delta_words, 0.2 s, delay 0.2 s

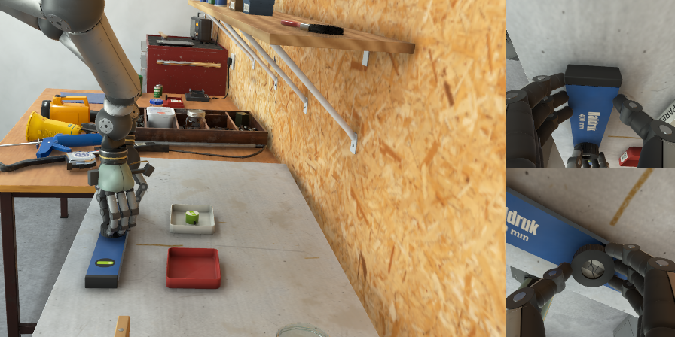R -274 530 1180, 0 100 1, 64 0 -77, 48, tips 0 -31 145, 23 26 146, 0 35 147, -23 28 146. L -296 549 1347, 4 96 -29, 99 0 11, 54, tips 0 37 145, 23 -36 147, 0 -34 147, -23 -29 146. Base. Camera 1320, 2 30 95, 100 -8 0

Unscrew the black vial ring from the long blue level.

R right 2 down 1 away 1 cw 2 close 3t500499500i500499500m500499500r500500499 L down 1 near 1 tipaway 0 close 15t500472493i500520495m500519496r500510499 B500500500
